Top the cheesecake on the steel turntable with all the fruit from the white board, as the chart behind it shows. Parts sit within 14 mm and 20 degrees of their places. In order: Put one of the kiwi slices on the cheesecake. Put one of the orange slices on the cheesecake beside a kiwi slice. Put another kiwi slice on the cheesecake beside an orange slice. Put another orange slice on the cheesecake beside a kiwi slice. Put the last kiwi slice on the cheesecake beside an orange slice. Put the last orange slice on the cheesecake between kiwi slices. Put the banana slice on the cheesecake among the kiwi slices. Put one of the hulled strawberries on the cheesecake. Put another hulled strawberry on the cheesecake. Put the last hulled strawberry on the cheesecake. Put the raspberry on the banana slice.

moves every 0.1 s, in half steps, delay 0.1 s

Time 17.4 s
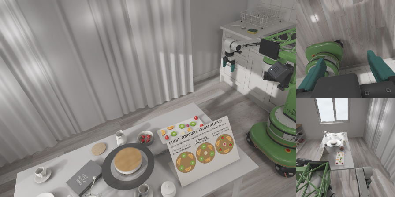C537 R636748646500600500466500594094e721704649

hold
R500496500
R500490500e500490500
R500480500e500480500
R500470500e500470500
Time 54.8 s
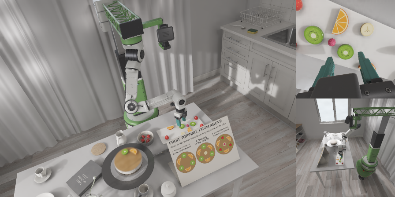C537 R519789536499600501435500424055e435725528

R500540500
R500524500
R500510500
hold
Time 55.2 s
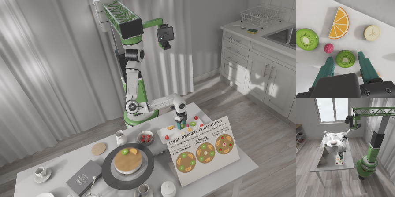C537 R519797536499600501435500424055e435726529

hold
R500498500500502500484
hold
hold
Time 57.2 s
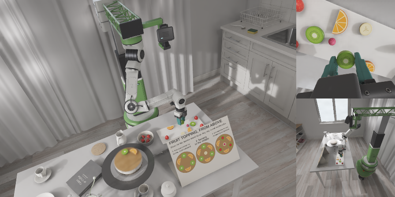C537 R519784536500600501435500424040e435724526

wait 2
R492492493
R483486483
R466476466
R449466450
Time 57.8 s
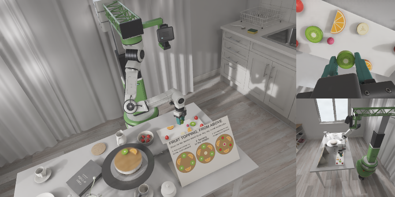C537 R517782533499600501435500424040e431722525

R434460433
R423460421
R418464416
R416466414e424444497
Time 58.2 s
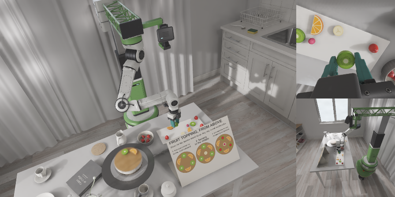C537 R503774518500600501435500424040e416712523

R416470414e430444499
R414472412e436446504
R414474414e443452506
R414474412e449454507
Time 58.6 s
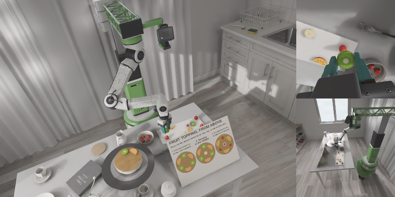C537 R486768500500600501435500424040e402701523

R416476412e455456507
R414478412e464458506
R414480414e470460504
R414482414e476464500
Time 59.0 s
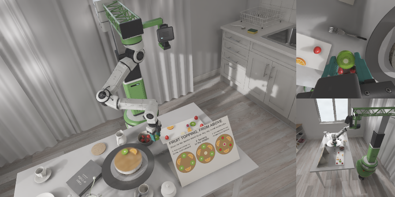C537 R466763479500600501435501424040e394692524

R414486412e484468497
R418490414e492474493
R425494423e497476492
R435498431
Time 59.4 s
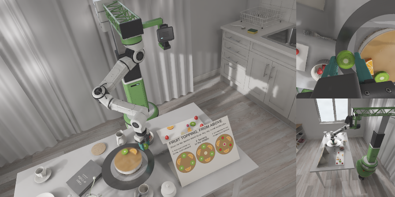C537 R449761460500600501435501424040e392686523

R446506444
R459514459
R475526478
R491534491
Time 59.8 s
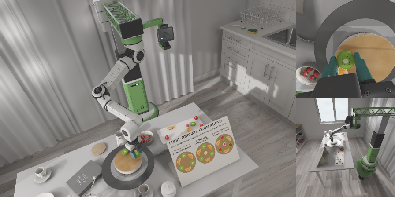C537 R440763451500600501435501424040e394686521

R500532498
R500522500498500500514
hold
hold
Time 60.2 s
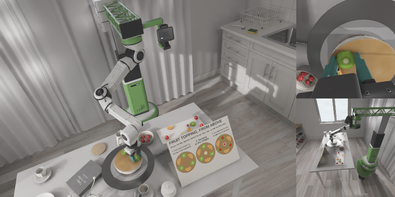C537 R440769451500600501435501424040e395689521

hold
R500500500
hold
hold
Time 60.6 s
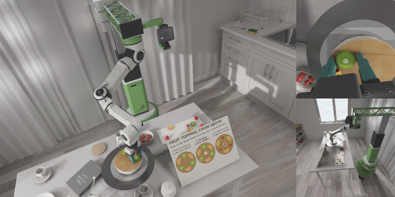C537 R440769451500600500435500424054e395689521

hold
R500488500
R502476502500498500500
R511470515500492500500e488480501
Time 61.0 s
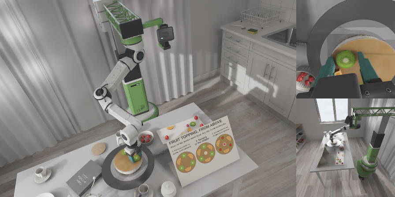C537 R440766451500600500436500424054e395688521

R524474534500486500486e483482507
R540484557500480500500e481492515
R555494578500474500500
R568504593502470500500
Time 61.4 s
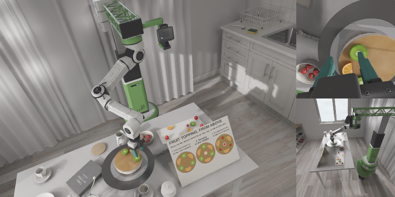C537 R449763465500600500449500414052e391687524

R571510597502468500500
R571514599502466500500
R569518599500466500500e504514504
R571522599500466500500
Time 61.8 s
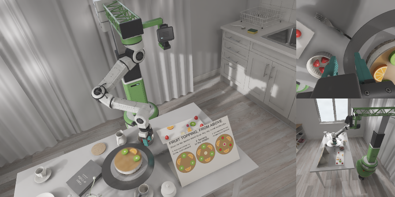C537 R462766483499600500468500405040e390690527

R571522599502466500500
R571524597502466500500
R569526597500466500500
R569530597500466498500
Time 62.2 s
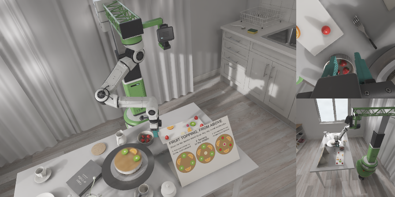C537 R478772507499600500496500400040e395696525

R570532595500468498500
R568536595502468500500
R566540591502468500500
R557540580500470500500
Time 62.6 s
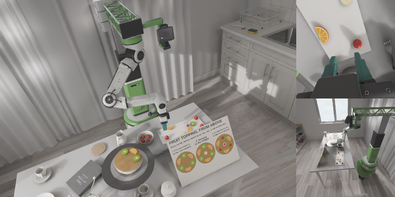C537 R490779524499600500517501401040e406705523

R546536565500474500500
R531528544500482500500
R520520527500490498500
R509510513
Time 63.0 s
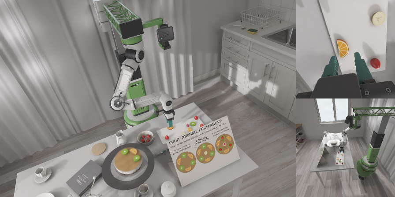C537 R497785535499600500530500405040e415710522

hold
hold
hold
R500510500
R502524500
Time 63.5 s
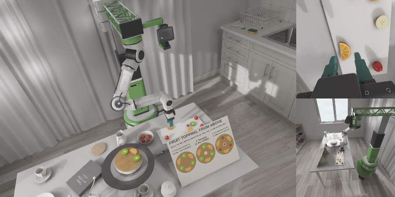C537 R498786535500600500531500405040e415711522

R502540500
R500548500500500500497
R500540500500500500496
R500526500
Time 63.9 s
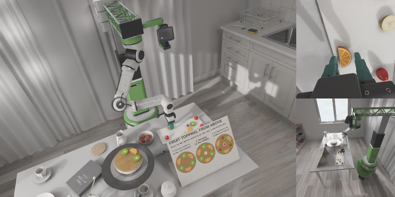C537 R498795535500600500531501405036e417714524

R500512500500500500497
hold
R500498500500500500497
hold
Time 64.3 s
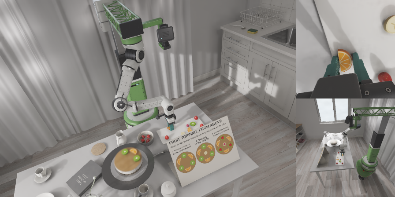C537 R498797535500600501531501405030e417714524

R500498498498500500497
R500500500
hold
R500498500
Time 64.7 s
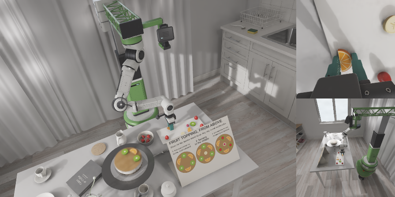C537 R498797535500600500531500405028e417714524

R500492500
R500480500
R500462500
R500448500
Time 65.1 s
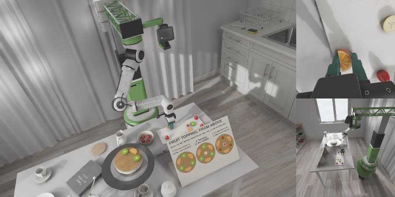C537 R498791535500600500531500405028e416713523

R500450500
R500460500
R500478500
hold
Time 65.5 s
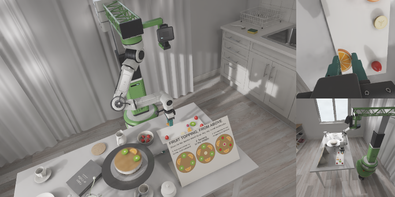C537 R498784535500600500531500405028e415710522

hold
hold
R494492494
R485486481
R471476460
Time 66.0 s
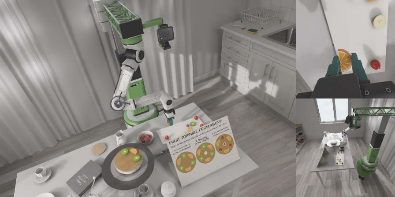C537 R496782532500600500531500405028e414709521

R458466441
R443460422502498500500
R434460411
R429464403
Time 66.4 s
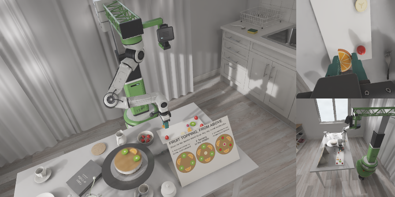C537 R486775517500600501531501405028e403696519

R429466401
R429470401
R429472401498498502500
R429474401
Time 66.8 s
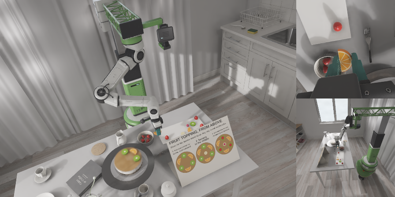C537 R470768494499600500532500405028e394683520

R429474399
R427476399
R427478399
R429480399500498500500e501468490
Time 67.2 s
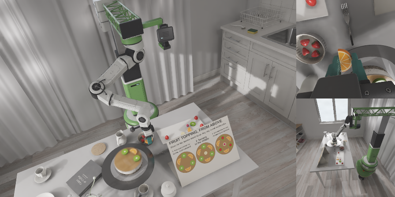C537 R457764475499600500532500405028e391675520

R429482399e505470488
R429486401e513480483
R429488403
R436492409
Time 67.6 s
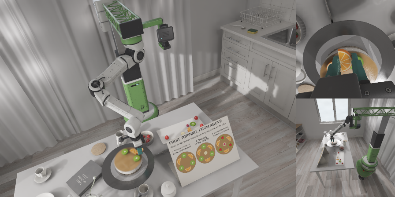C537 R442761453499600501533501406028e393670516

R443498422498498500500
R454508437
R465516451
R480526473
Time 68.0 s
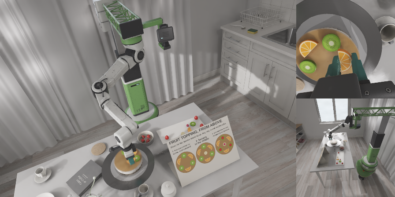C537 R432763438500600500534500406028e399673512

R491536489e517518493
R498532498
R500520500500500502510
R500510500
